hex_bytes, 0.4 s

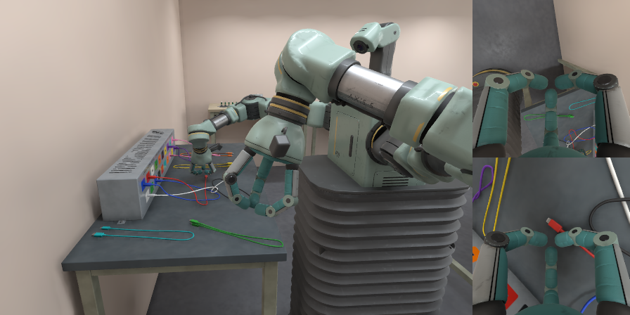R -154 451 1237, -2 85 53, 2 53 -85, 13, tips 0 -15 133, 12 7 132, -13 7 133. L 20 218 420, -35 93 -14, -85 -38 -36, 12, tips 0 14 132, 12 -7 132, -12 -7 133. Base. Camera 487, 0 30 95, 100 2 0

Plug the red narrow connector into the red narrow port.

84E87791C7A27D37ABEAB80081F8007E67F780081D7F88057FC7FE7FC800800800E92800800800800800800800800800800800800
